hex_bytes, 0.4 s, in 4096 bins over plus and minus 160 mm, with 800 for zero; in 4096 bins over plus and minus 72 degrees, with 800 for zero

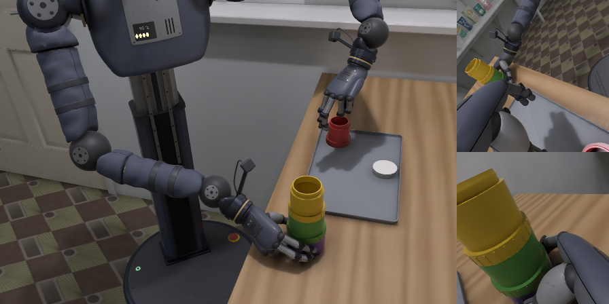R 104 769 721, 83 53 16, 19 -1 -98, 74, tips 15 1 125, 24 90 126, 6 91 125, -10 43 56, -22 42 51. L 225 652 1024, 0 100 0, 75 1 66, 83, tips 15 2 125, 23 -96 126, 6 -96 126, -10 -40 66, -21 -39 59. Base. Camera 792, -5 59 81, 100 8 0

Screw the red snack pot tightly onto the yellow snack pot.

80080080080080080060E800800800800800800800800800800800800800800800967B1C8E78007F464520D800800800800800800800800800800800800800800800800800800
